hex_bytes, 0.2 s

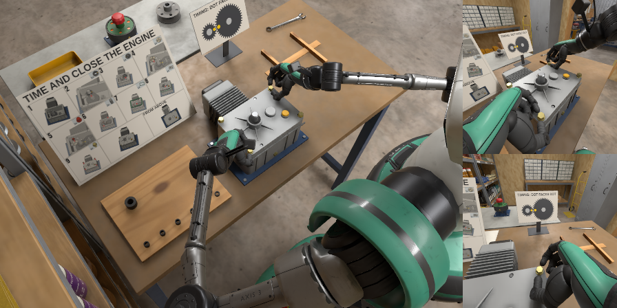R 120 925 754, -55 83 -10, -18 0 98, 11, tips 17 29 106, 18 66 108, 6 43 74, -10 40 66, -22 39 59. L 55 927 540, 56 82 9, 17 -1 -98, 9, tips 18 -30 105, 18 -64 106, 7 -43 71, -10 -40 62, -21 -40 57. Base. Camera 1926, 0 87 50, 100 0 0

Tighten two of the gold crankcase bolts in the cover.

7F77FC8099B780C58BE268008008008008008008008008008008008008008008008128108089BF81F58CE6B800800800800800800800800800800800800800800800800800800
